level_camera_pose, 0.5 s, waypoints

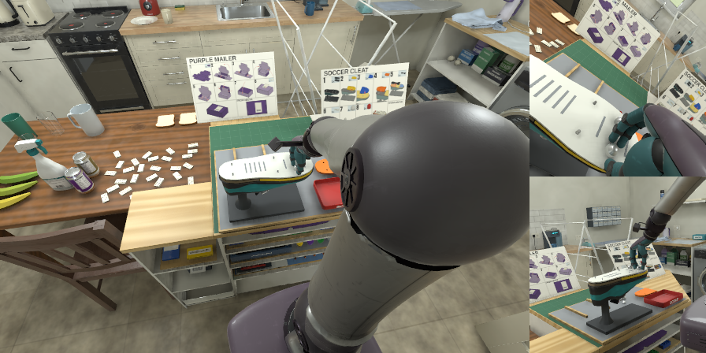R 99 524 494, 0 100 -1, -12 1 99, 21, tips 15 29 124, 24 65 125, 6 65 126, -10 41 65, -22 39 59. Base. Camera 754, 0 76 65, 100 0 0
R525631373500600499488501599021t500500500i500500500m500500500r500500500l500500500 B500500500

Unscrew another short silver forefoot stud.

R524631374500600500545500589021l500500501
